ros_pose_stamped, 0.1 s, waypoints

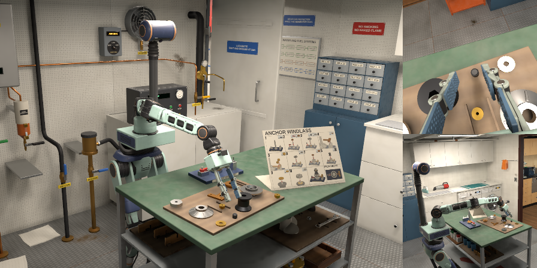R 859 -123 963, 59 -1 -80, -2 -100 0, 47. Base. Camera 1873 -1194 1640, -72 64 -28, 66 75 3
pose: {position: {x: 0.8589, y: -0.1227, z: 0.9625}, orientation: {x: 0.950, y: -0.008, z: 0.313, w: 0.001}}
gripper: {position: 0.0468}
base: {forward: 0.0000, left: 0.0000, turn_left: 0.000}

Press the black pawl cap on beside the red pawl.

pose: {position: {x: 0.8803, y: -0.1323, z: 0.9463}, orientation: {x: 0.944, y: -0.067, z: 0.323, w: 0.025}}
base: {forward: 0.0000, left: 0.0001, turn_left: 0.000}
